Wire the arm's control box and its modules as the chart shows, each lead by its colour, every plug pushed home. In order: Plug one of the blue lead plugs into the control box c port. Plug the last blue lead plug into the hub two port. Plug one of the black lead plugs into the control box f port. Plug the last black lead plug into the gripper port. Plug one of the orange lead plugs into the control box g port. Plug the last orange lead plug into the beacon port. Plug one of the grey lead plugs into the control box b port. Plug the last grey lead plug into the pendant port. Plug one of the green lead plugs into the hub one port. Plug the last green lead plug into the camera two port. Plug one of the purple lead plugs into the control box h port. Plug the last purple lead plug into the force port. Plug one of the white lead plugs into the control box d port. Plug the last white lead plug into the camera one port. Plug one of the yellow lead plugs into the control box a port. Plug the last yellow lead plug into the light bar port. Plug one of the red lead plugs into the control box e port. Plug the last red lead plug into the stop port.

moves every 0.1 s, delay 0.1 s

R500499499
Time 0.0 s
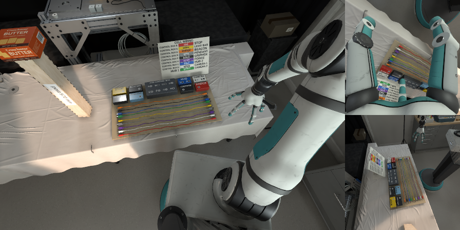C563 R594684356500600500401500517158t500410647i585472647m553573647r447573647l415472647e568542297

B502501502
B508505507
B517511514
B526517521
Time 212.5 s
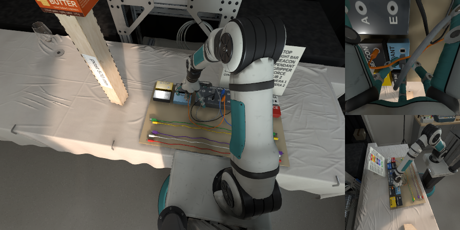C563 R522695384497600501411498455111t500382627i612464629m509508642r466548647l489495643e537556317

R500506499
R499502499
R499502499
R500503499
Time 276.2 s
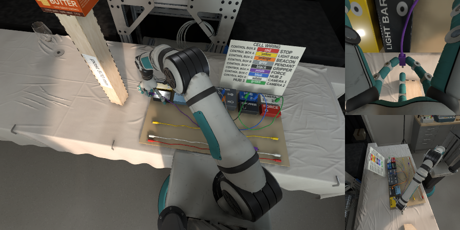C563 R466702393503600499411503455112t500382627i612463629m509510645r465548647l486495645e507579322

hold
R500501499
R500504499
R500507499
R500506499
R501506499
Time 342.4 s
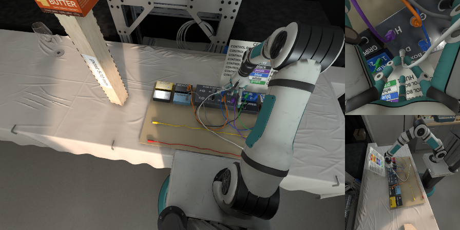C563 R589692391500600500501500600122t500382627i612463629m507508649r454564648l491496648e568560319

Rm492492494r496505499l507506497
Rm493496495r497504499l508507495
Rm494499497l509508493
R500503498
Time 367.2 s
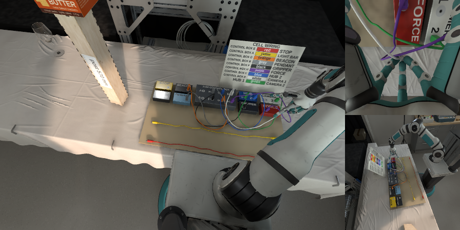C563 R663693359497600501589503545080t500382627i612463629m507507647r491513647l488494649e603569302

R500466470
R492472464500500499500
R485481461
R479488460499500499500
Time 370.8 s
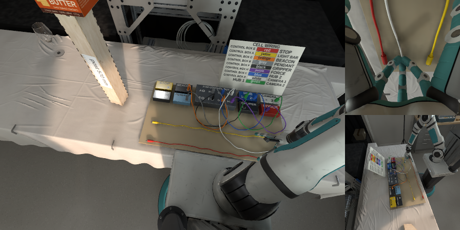C562 R634709306505600499589496545076t500382627i612463629m503503644r491513647l493496646e598552286

hold
Rr499501500
hold
hold
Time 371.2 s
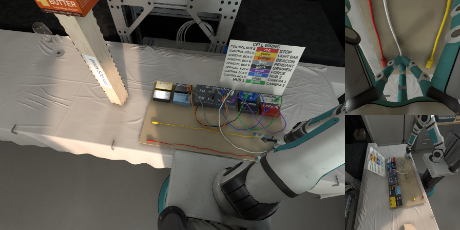C562 R633710306505600499589496545076t500382627i612463629m503503644r491513647l493496646e599552286

Rm502504502r496505500l500501499
Rm503506501l493500501
Rm503506501r495507502
Rm504505501r491512505l493499501
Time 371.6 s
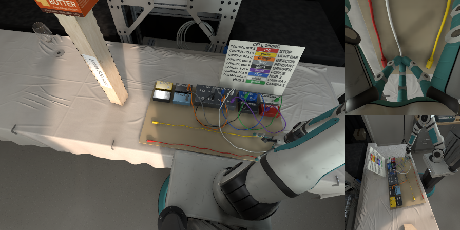C562 R633710306505600499589496545081t500382627i612463629m504506645r488516646l492496646e599552286

Rm504505500r491512504l494498500
Rm504506501r491513504l494498500
Rm505507501r491513504l494498500
R500501500m505506502r491513503l495498500
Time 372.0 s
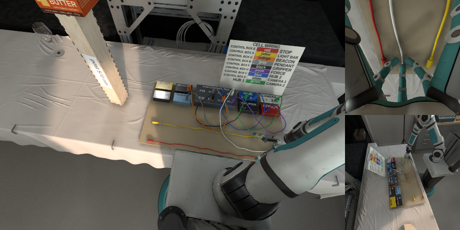C562 R633709306505600499589496545093t500382627i612463629m509513645r483524649l483495647e599552286

Rr491513503
Rr491513503
Rr491513503
Rm500501500r491513503
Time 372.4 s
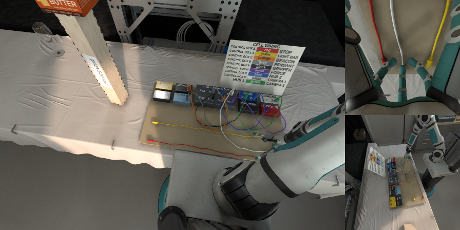C562 R633709306505600499589496545099t500382627i612463629m513517646r481527649l479493647e598552286

R501501500r491513502
R501496500r491513502
R501491499r491513502
R503485498r490513500
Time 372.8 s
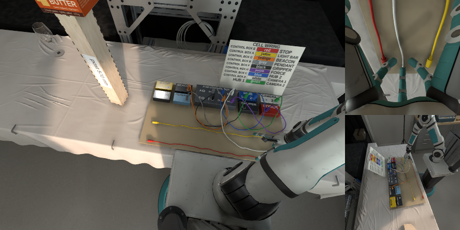C562 R633709306505600499589496545108t500382627i612463629m513518647r473538651l479493647e598551286

R506481498500500501500r490513500
R509475498500500505500r490513499
R509473498501500508500r490513498
R505481499502500506500r491512497
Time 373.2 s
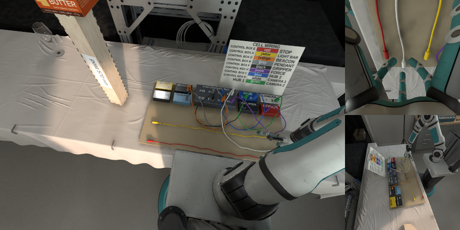C562 R636699305501600499589500545123t500382627i612463629m513518647r460555652l479493647e594546281

R501493499501500503500r492511496
Rr493509496
hold
hold
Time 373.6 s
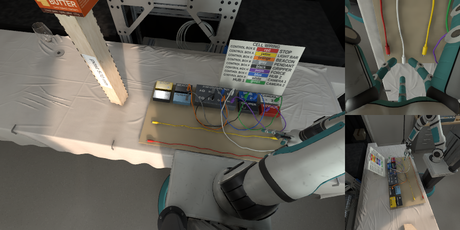C562 R636696305496600501589503545133t500382627i612463629m513518647r451567647l479493647e594546280

hold
Rr500501500
hold
hold
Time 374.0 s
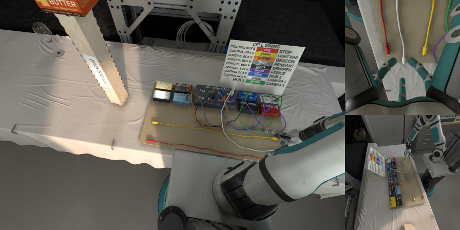C562 R636696305496600501589503545135t500382627i612463629m513518647r449569647l479493647e594546280

hold
R508505499500500498500
R516512498499499495500
R522518498499499494500
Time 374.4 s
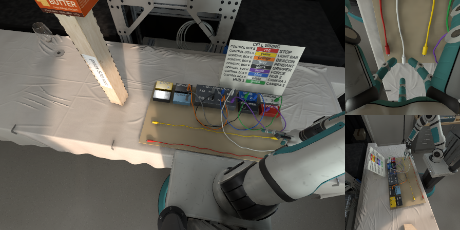C562 R639698305498600501589501545135t500382627i612463629m513518647r449570647l479493647e596548281

R523521498499499494500
R518523498499499495500
R510524498500499496500
R503519499
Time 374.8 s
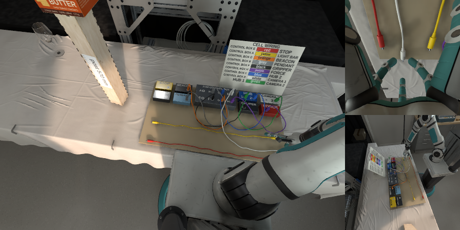C562 R647707304506600499588496546135t500382627i612463629m513518647r449570647l479493647e603555284

R500512500500500499500
R499505500
R499501499
Rl499500500
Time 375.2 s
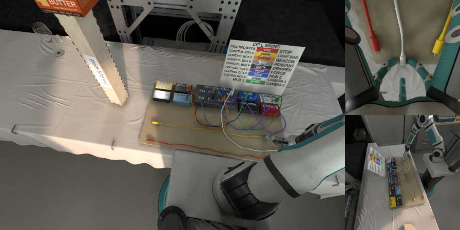C562 R648712304507600499588495547135t500382627i612463629m513518646r449570647l479493647e605557285

hold
Rm496495500r502497500l506502500
Rr509487504
Rm497495500r509487504l506502500
Rm498497500r509487503l506502500
